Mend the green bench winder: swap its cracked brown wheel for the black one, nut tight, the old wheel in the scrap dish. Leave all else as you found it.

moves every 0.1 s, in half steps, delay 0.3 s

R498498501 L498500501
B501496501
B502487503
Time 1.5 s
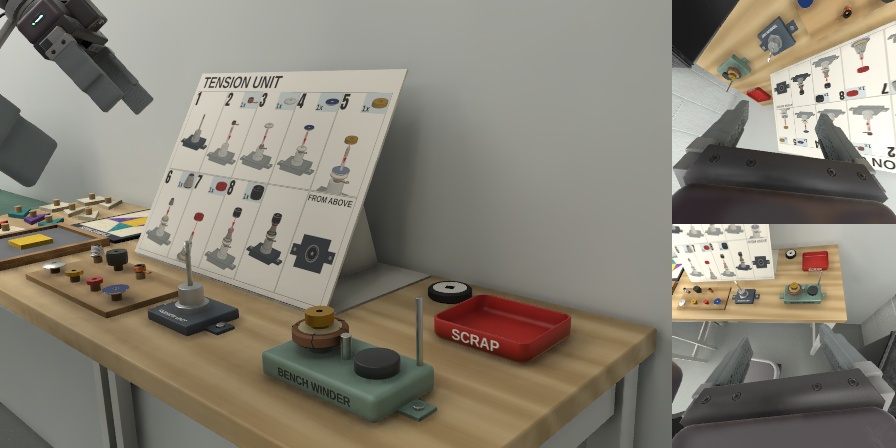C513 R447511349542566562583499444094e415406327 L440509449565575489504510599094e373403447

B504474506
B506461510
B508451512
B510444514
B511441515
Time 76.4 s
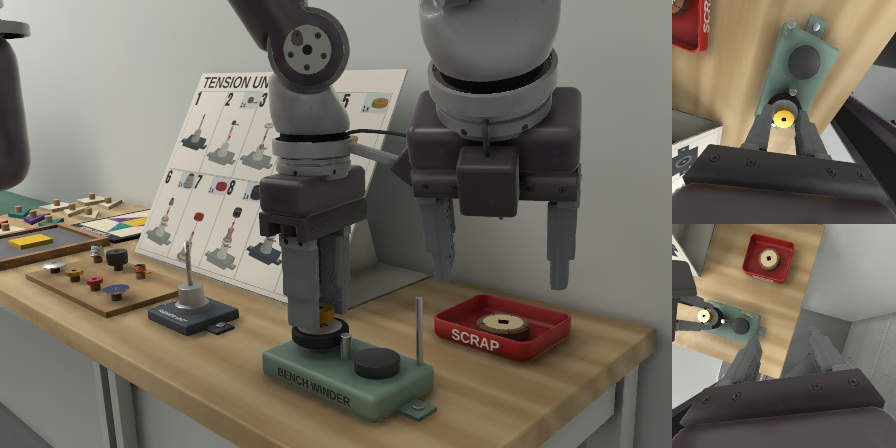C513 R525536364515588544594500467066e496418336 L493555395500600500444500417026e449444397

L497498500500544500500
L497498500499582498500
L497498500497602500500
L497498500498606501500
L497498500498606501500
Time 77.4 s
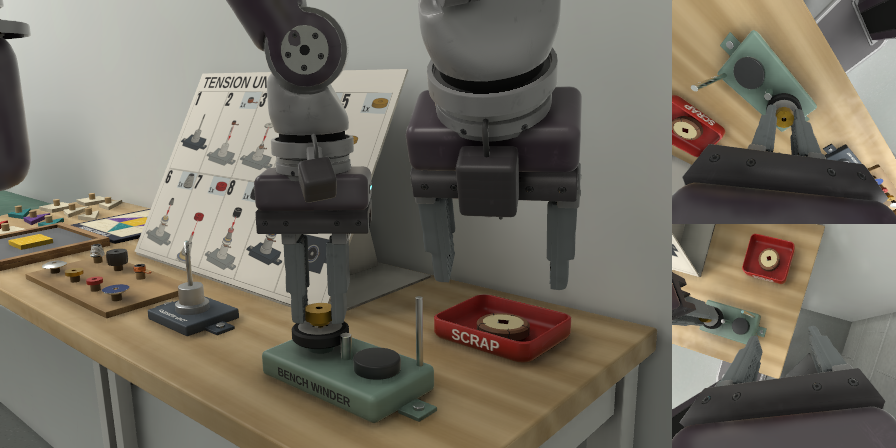C513 R524536364515588544594500467066e496418336 L493555395501600501402500522024e449444396

L496498501498606501500
L496498501500606503500
Re503500498 L496498501498606501500e494506499
L496498501498606501500
L496498501500606500500
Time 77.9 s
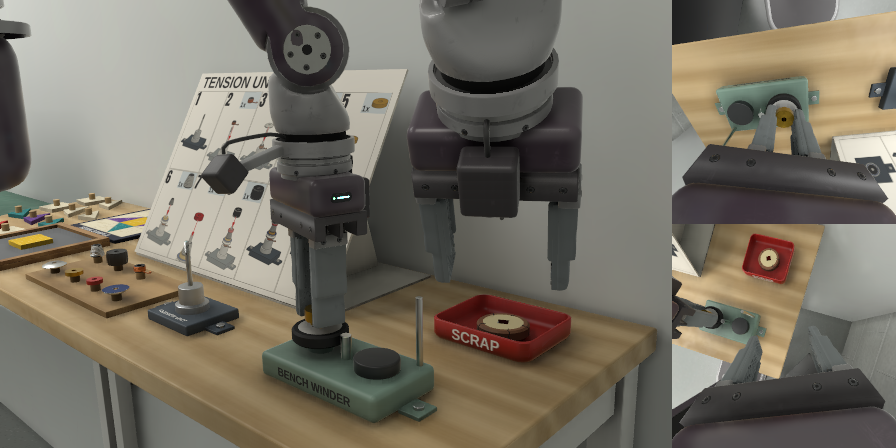C513 R525536364515588544594500467066e496418336 L493555395500600500464500593024e449444397

L496498501498606501500
L496498501498606501500
L496498501498606501500
L496498501498606501500
L496498501498606501500
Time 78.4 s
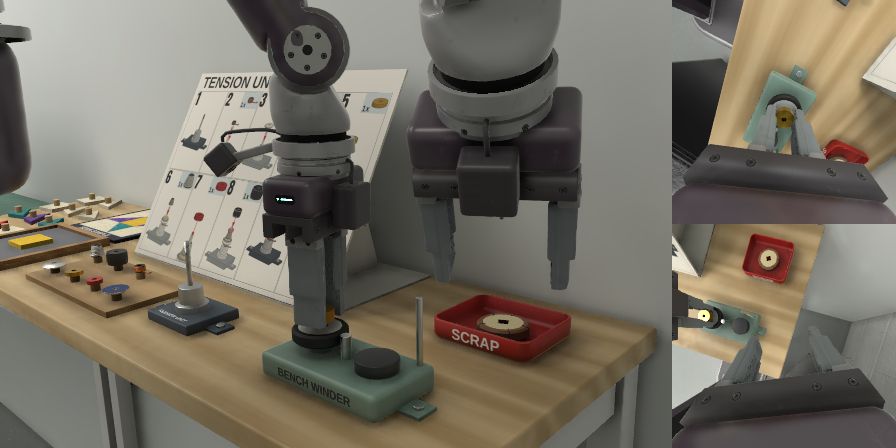C513 R525536364515588544594500467066e496418336 L493555395500600500557500582024e448445397

L496498501498606501500
L496498501498606501500
L497498502498606501500
L497498502498606501500
L497498502498606501500
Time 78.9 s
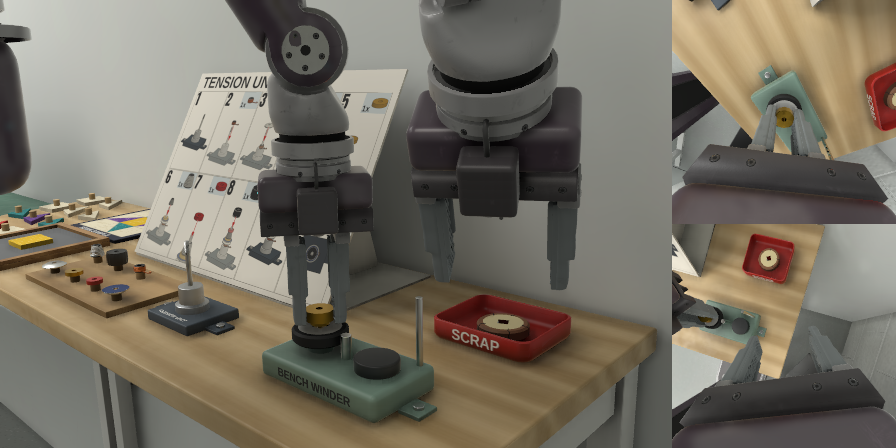C513 R525536364515588544594500467066e496418336 L493555395501600501600499508024e448445396

L497498502498606501500
L497498502498606501500
L498498501500600500500
L498498501500562500500
L498498501500522500500
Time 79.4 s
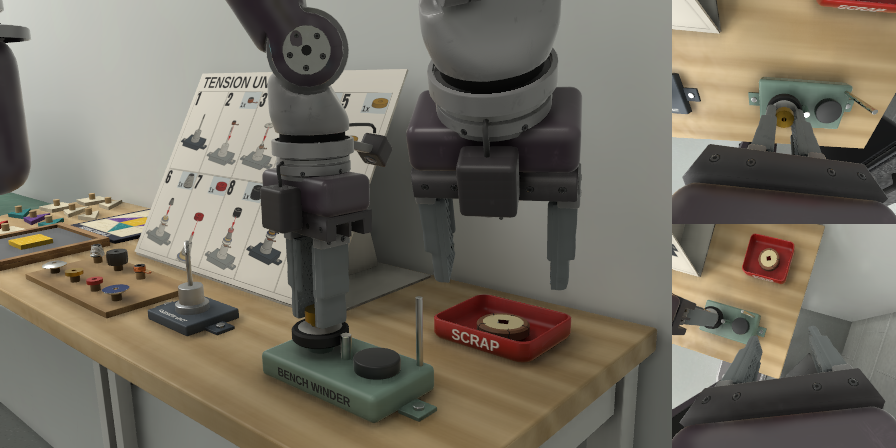C513 R525536364515588544594500467066e496418336 L493555395500600500554500416024e448445397

L498498501500504500500
hold
hold
L498498501500500500510
hold
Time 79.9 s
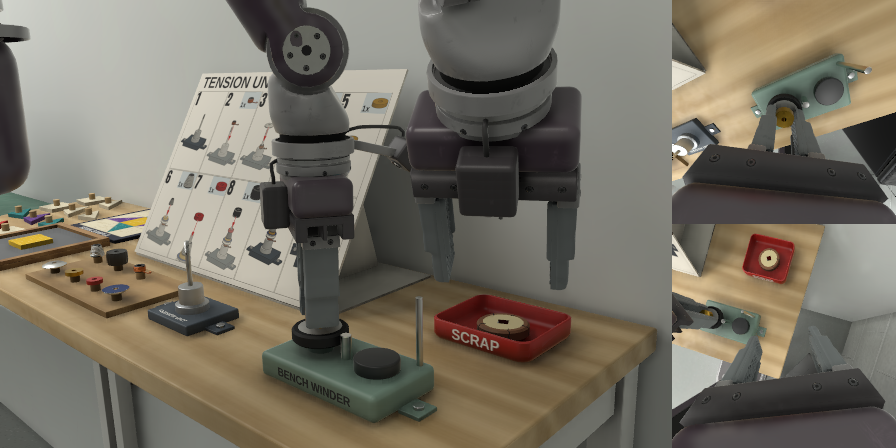C513 R524536364515588544594500467066e496418336 L493555395500600500519500402024e448445397

hold
hold
L496498498500492500500
L496498498500456500500
L496498501502416499500
L497498502502398499500
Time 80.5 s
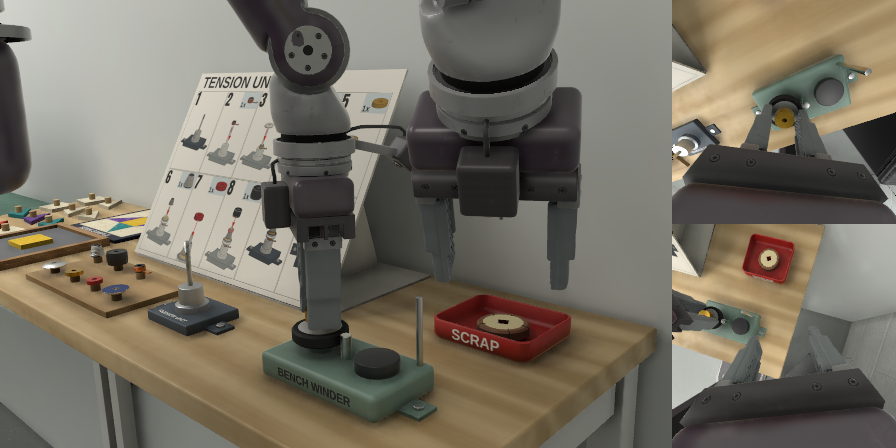C513 R525536364515588544594500467066e496418336 L493555396500600500518500402034e448445397

L497498500502394499500
L499498498502394499500
L497498500502394499500
L497498500500394500500
L497498500500394500500
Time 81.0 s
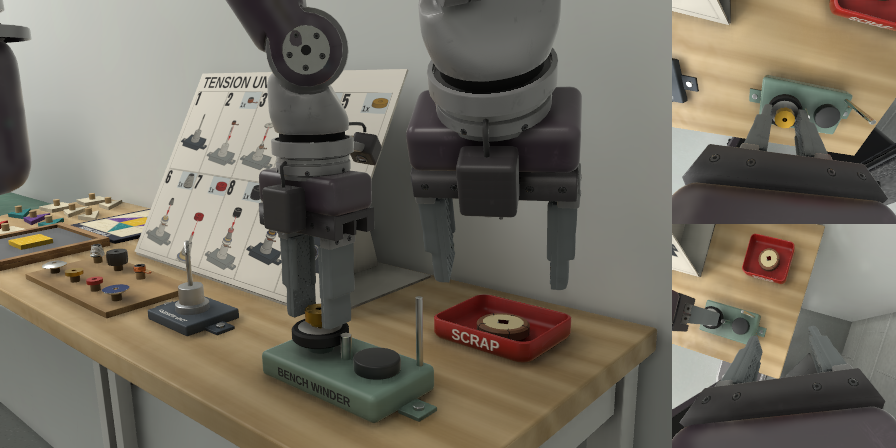C513 R525536364515588544594500467066e496418336 L493555395500600500571500430034e448444397

L498498501502394499500
L498498501502394499500
L497498500500396500500
L497498500500396500500
L497498500502394499500
